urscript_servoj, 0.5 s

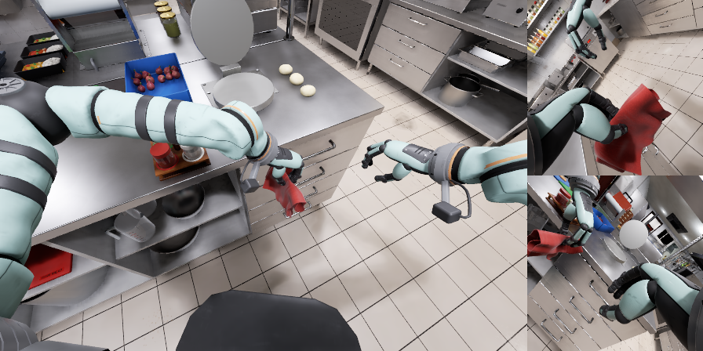R joints 40 88 -30 140 74 -50 50, 430 -195 973, 20 16 -97, 77 59 26, 23, tips 13 22 104, 18 57 106, 3 57 105. L joints 90 50 -79 119 84 -55 44, 421 -15 923, 1 -1 -100, -39 92 -1, 2, tips 14 -31 103, 18 -46 105, 3 -46 104. Torso joints 212. Base. Head 6 46. Camera 156 7 1323, 57 7 -82, 10 -100 -2
servoj([0.6966, 1.5376, -0.5295, 2.4357, 1.2853, -0.8734, 0.8762]) # right
rq_move(184) # right
set_thumb([0.013, 0.022, 0.104]) # right
set_index([0.018, 0.057, 0.106]) # right
set_middle([0.003, 0.057, 0.105]) # right
servoj([1.5773, 0.8641, -1.3865, 2.0779, 1.4642, -0.9683, 0.7667]) # left
rq_move(247) # left
set_thumb([0.014, -0.031, 0.103]) # left
set_index([0.018, -0.046, 0.105]) # left
set_middle([0.003, -0.046, 0.104]) # left
set_torso([0.212])
set_base([0.000, 0.000, 0.0000])
set_head([0.0982, 0.7994])

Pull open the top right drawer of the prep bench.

servoj([0.6701, 1.5003, -0.5304, 2.4248, 1.2114, -0.8670, 0.8929]) # right
rq_move(151) # right
set_thumb([0.013, 0.015, 0.104]) # right
set_index([0.018, 0.064, 0.106]) # right
set_middle([0.003, 0.064, 0.105]) # right
servoj([1.5763, 0.8633, -1.3871, 2.0767, 1.4638, -0.9676, 0.7654]) # left
rq_move(255) # left
set_thumb([0.014, -0.044, 0.098]) # left
set_index([0.017, -0.038, 0.101]) # left
set_middle([0.004, -0.041, 0.102]) # left
set_base([0.000, 0.000, -0.0002])
set_head([0.1002, 0.7989])
